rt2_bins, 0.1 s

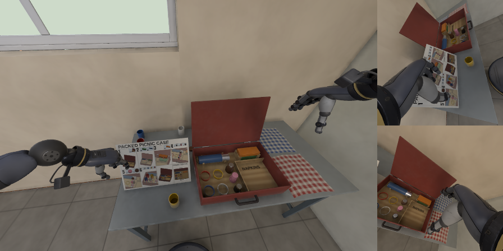R 448 -412 565, 0 0 -100, 100 0 0, 96, tips 15 -12 123, 21 106 124, 4 106 125, -13 107 122, -28 104 102. L 405 277 343, 0 -1 -100, -52 85 -1, 38, tips 15 -10 124, 15 -84 125, 7 -43 74, -10 -40 66, -21 -39 60. Base. Head -3 42. Camera 132 -2 828, 75 -4 -67, -5 -100 0

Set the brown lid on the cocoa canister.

0 128 128 128 128 128 128 0 128 128 128 128 128 128 128 128 128 128 128 128 128 128 128 128 128 128 128 128 128 153 128 128 128 128 128 128 128 128 128 128 128 128 128 128 128 139 128 128 128 128
